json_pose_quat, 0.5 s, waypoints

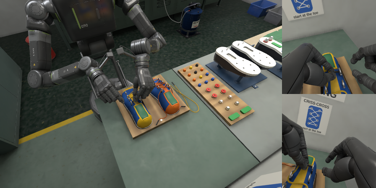R 588 -29 125, 63 37 -68, 76 -18 62, 3, tips 15 33 125, 16 60 125, 7 43 74, -10 40 66, -21 39 60. L 604 32 112, 20 -49 -85, -98 -10 -17, 0, tips 14 -35 125, 17 -49 125, 6 -44 66, -10 -41 59, -21 -41 53. Base. Camera 934 -85 604, -56 24 -80, 44 90 -4
{"right": {"position": [0.588, -0.029, 0.125], "rotation": [0.093, 0.661, 0.633, 0.391], "gripper": 0.003, "thumb": [0.015, 0.033, 0.125], "index": [0.016, 0.060, 0.125], "middle": [0.007, 0.043, 0.074], "ring": [-0.010, 0.040, 0.066], "little": [-0.021, 0.039, 0.060]}, "left": {"position": [0.604, 0.032, 0.112], "rotation": [0.113, 0.698, -0.662, 0.249], "gripper": 0.000, "thumb": [0.014, -0.035, 0.125], "index": [0.017, -0.049, 0.125], "middle": [0.006, -0.044, 0.066], "ring": [-0.010, -0.041, 0.059], "little": [-0.021, -0.041, 0.053]}, "base": [0.000, 0.000, 0.000]}

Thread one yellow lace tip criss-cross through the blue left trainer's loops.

{"right": {"gripper": 0.004, "index": [0.015, 0.060, 0.125]}, "left": {"position": [0.605, 0.019, 0.110], "rotation": [0.084, 0.708, -0.665, 0.223], "thumb": [0.016, -0.047, 0.122], "index": [0.018, -0.043, 0.122], "little": [-0.021, -0.041, 0.052]}}
